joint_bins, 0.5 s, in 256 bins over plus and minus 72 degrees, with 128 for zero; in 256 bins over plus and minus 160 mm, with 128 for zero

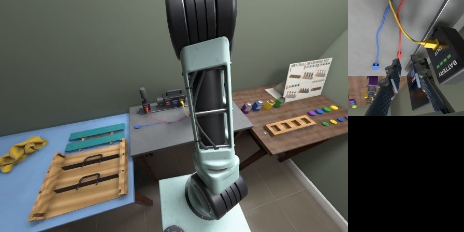R joints -20 27 -34 120 143 -16 -99, 530 -193 112, 33 -46 -82, 81 58 0, 24. Torso joints 388. Camera -5 122 640, 63 -11 -77, -17 -99 0

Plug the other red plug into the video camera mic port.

150 146 142 108 126 117 148 45 128
